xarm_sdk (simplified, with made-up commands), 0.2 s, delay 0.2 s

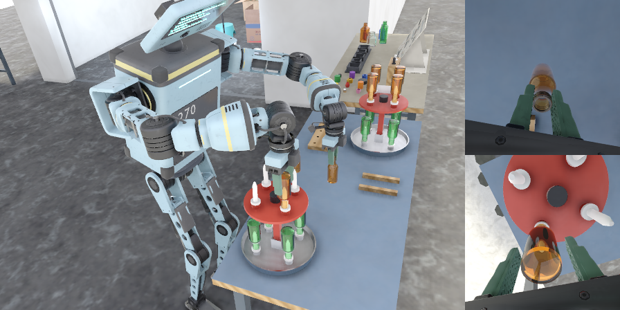R 576 -185 318, 1 1 -100, -8 100 1, 60. L 518 275 105, 0 -1 -100, -3 100 -1, 23. Base. Camera 1043 -932 995, -55 64 -54, 80 59 -11
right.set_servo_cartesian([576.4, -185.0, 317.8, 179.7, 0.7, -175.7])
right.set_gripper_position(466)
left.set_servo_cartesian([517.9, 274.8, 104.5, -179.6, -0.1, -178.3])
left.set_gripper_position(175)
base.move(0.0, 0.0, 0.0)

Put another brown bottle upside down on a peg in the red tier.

right.set_servo_cartesian([575.9, -184.1, 360.8, 176.5, 0.8, -176.3])
right.set_gripper_position(513)
left.set_servo_cartesian([514.5, 274.1, 158.1, -176.4, -0.3, -178.3])
left.set_gripper_position(3)
base.move(0.1, -0.1, 0.0)
